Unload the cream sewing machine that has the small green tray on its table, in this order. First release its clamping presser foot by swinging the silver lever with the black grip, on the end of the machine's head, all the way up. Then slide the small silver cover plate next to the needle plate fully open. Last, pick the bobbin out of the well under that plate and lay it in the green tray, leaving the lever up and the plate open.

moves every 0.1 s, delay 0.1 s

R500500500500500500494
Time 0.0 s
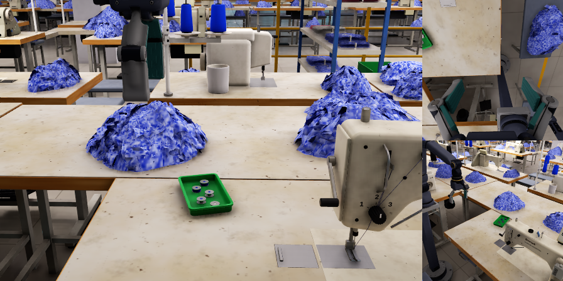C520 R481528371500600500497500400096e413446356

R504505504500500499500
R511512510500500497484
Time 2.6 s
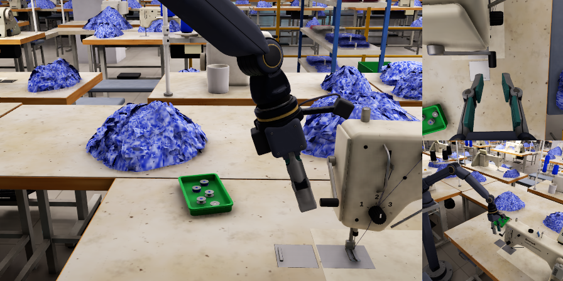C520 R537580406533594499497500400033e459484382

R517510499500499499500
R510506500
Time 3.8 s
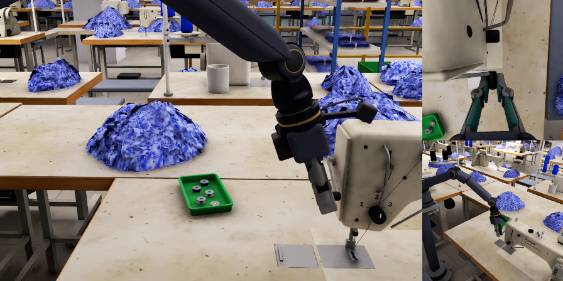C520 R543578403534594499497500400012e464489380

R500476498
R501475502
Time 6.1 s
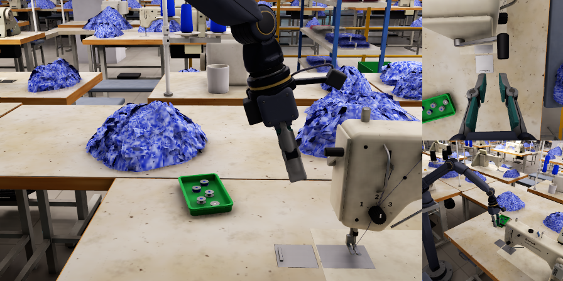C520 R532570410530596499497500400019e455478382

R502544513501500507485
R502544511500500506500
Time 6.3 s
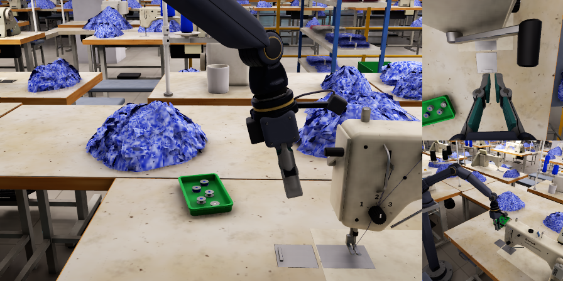C520 R532580413524597499497500400007e460485384

R502544509500500505500
R503542507501500503500
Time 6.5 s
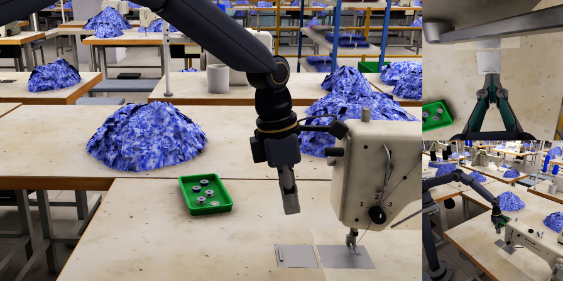C520 R532590415520598499497500400000e463494386

R504539504501500502500
R504533503
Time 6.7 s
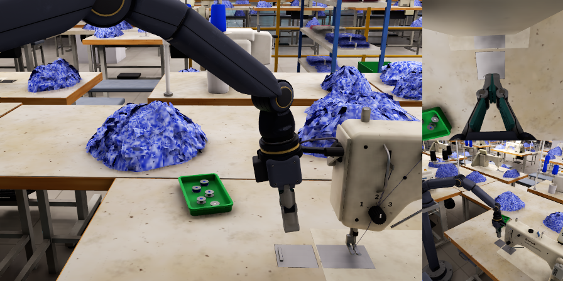C520 R533599417517598499497500400000e466503387

R503526502
R502519501
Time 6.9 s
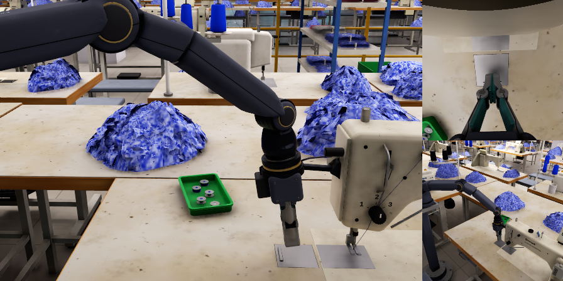C520 R534606417517599500497500400000e468510388

R502513500
R501506500
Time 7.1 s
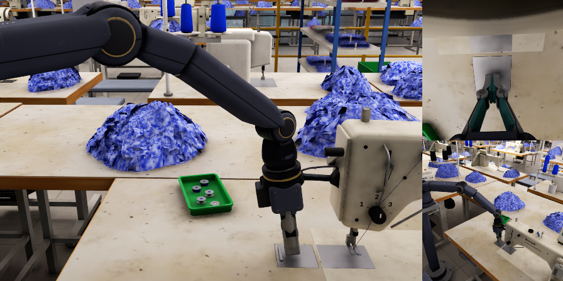C520 R534610417517599500497500400000e468514388

hold
hold
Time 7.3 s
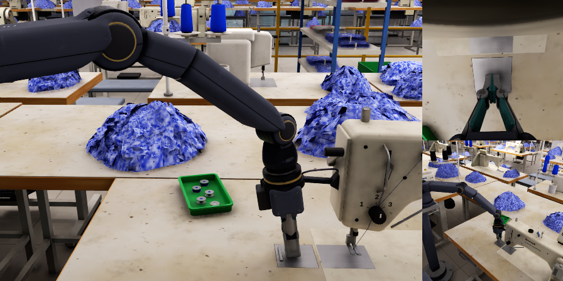C520 R535611418517599500497500400000e468516388

R496502500
R491502500
R485502500
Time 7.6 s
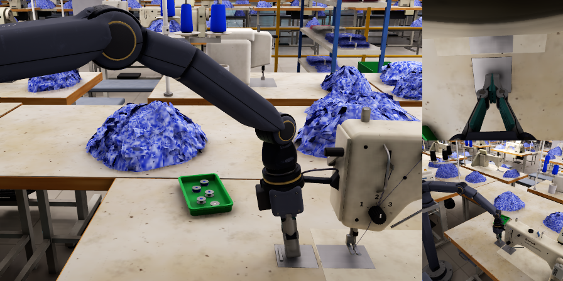C520 R534611418517598500497501400000e468515388

R481502500
R477502501
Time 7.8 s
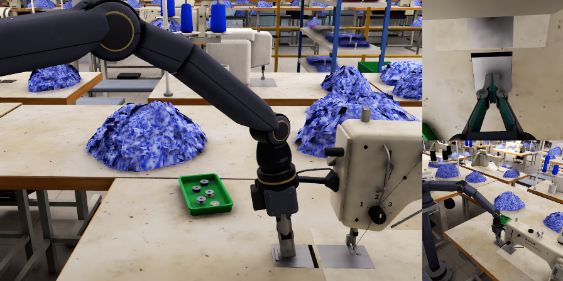C520 R532611418518598500497501400000e468512389

R475502501
R473502501
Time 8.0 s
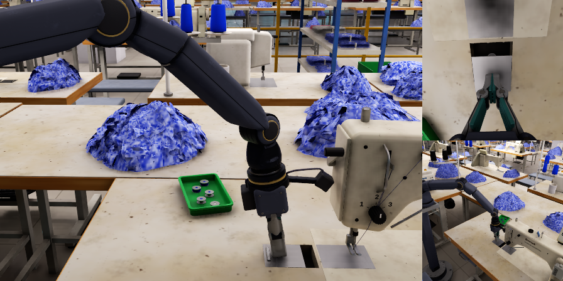C520 R527611418518598500497501400000e466508390

R473502501
R475502500
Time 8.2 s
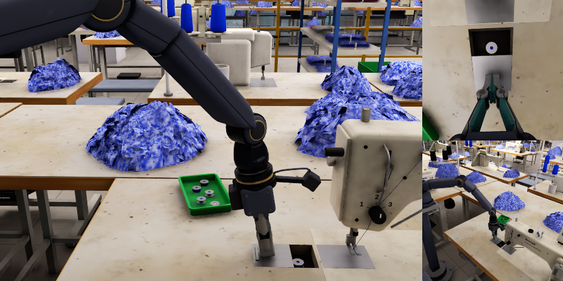C520 R522611418518598500497501400000e464504391

R478502500
R482502500
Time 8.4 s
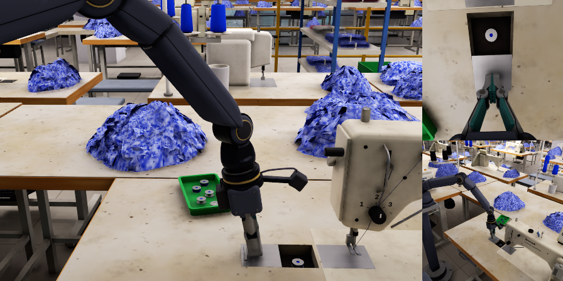C520 R517611418518598500497501400000e462500392

R486502500
R492502500
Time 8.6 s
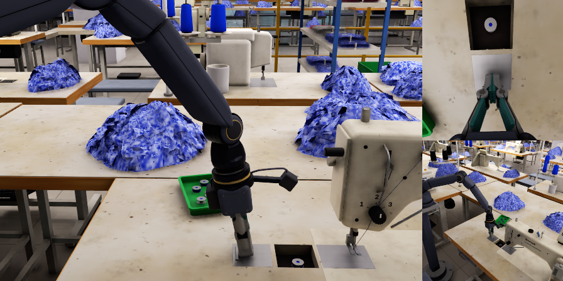C520 R513611418518598500497501400000e461498393

hold
hold
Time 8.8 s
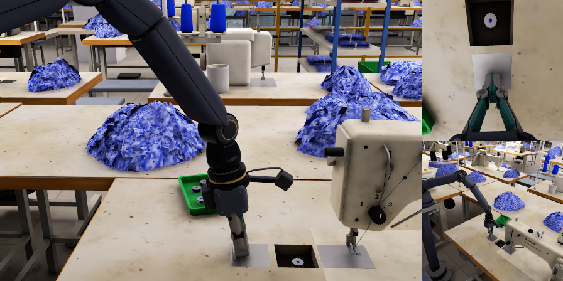C520 R512611418518598500497501400000e460498394

R499492500499500501510
R505482500499500501518
R519479499
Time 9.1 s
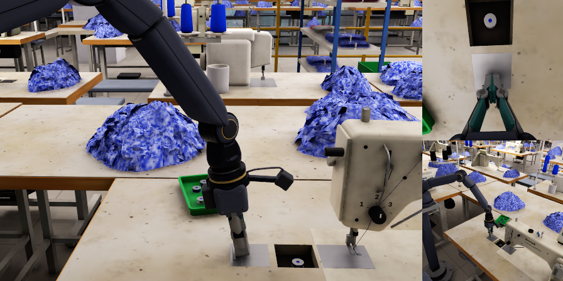C520 R512610418518598499497500400000e460497394

R531485498500500500531
R536493498
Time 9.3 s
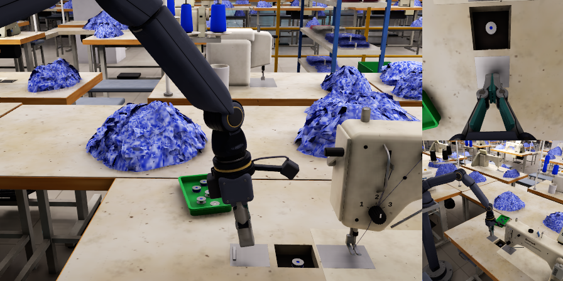C520 R516605418518598499497500400000e461496392

R537500499
R533505499
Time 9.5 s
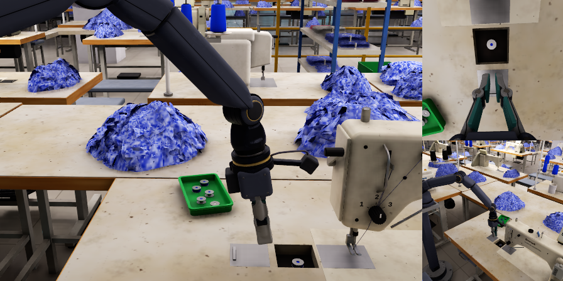C520 R524603418517598499497500400013e463500390

R525506499
R513503500
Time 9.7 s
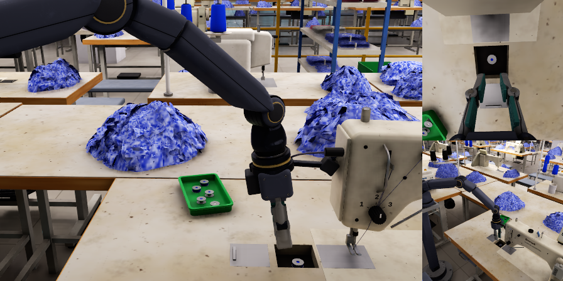C520 R531604418517599499497500400031e466507389

R504501500
hold
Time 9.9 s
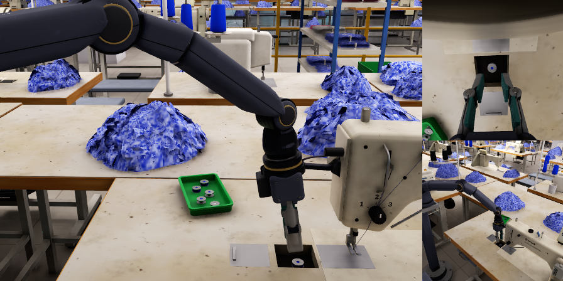C520 R535605417517599499497500400031e468511388

hold
R505507500
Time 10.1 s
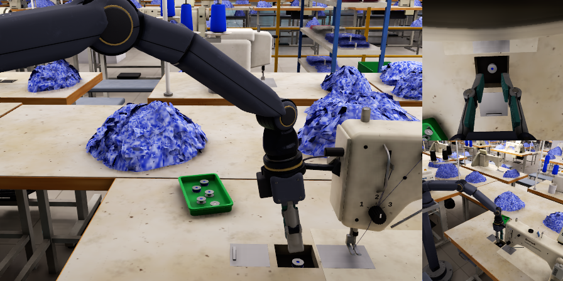C520 R535605417517598499497500400031e468511388

R509515500
R507519500
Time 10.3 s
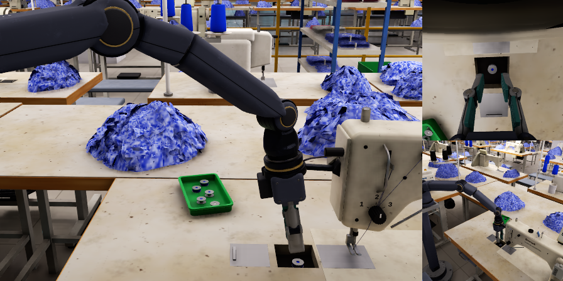C520 R536606417518598499497500400031e468513388

R503519501500500500484
R501516500
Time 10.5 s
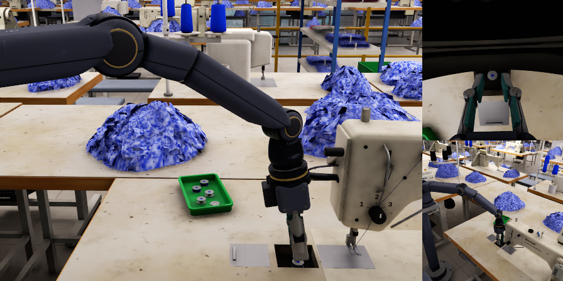C520 R537610417517598499497500400031e469519388

R500511500
R500505500
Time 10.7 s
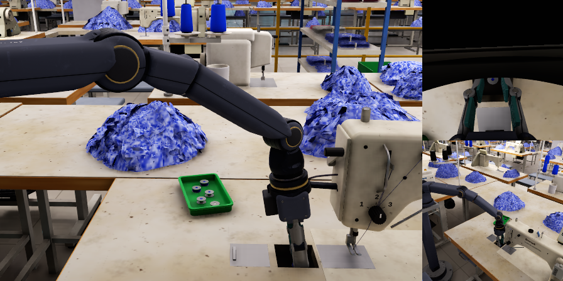C520 R538614417517598499497500400031e469523388

hold
hold
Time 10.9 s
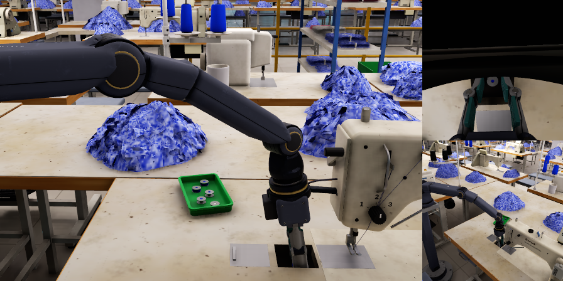C520 R538615417517598499497500400029e469524388

hold
hold
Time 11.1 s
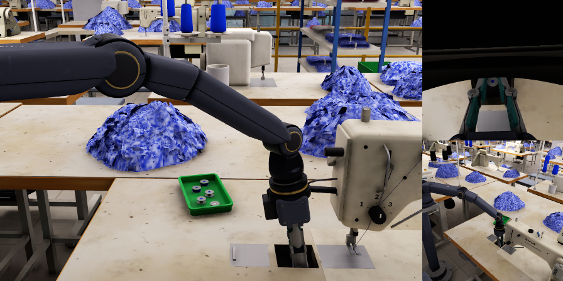C520 R538615417517598499497500400020e469524388

hold
R500488500
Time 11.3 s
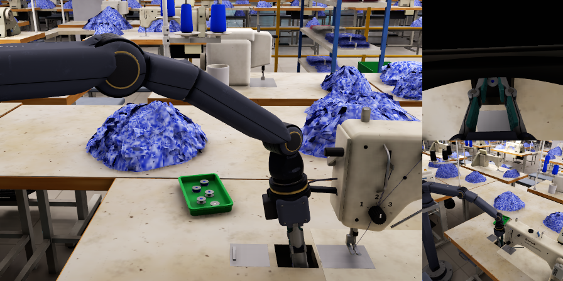C520 R538615417517598499497500400020e469524388

R500475500
R498467502
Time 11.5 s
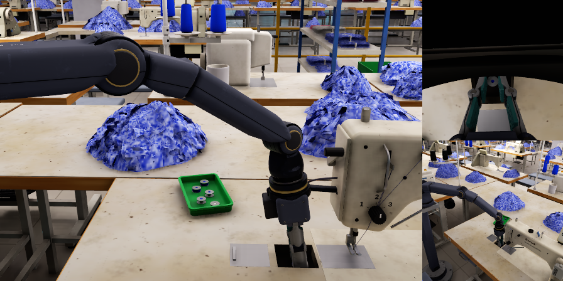C520 R538613418518598499497500400020e469522388

R494465506500499501500
R487472516500497501500
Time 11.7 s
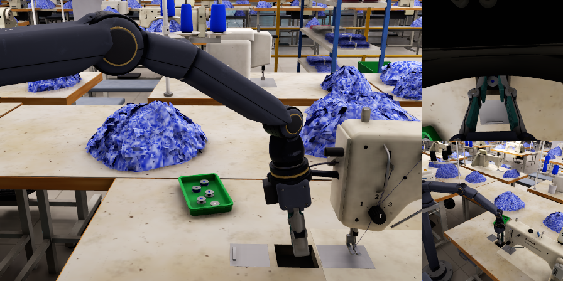C520 R537606418518598499497500400020e468515388

R479482527500496500500
R473491534500495500500
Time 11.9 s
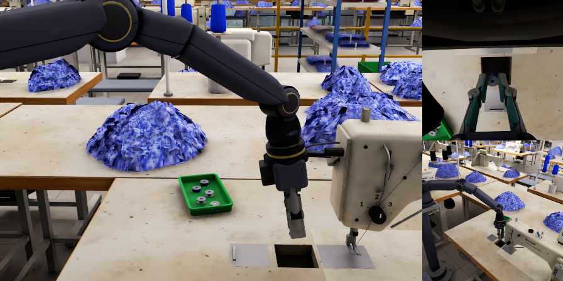C520 R535599421517599500499500400020e467509389

R469497538500494500500
R468499540500494500500
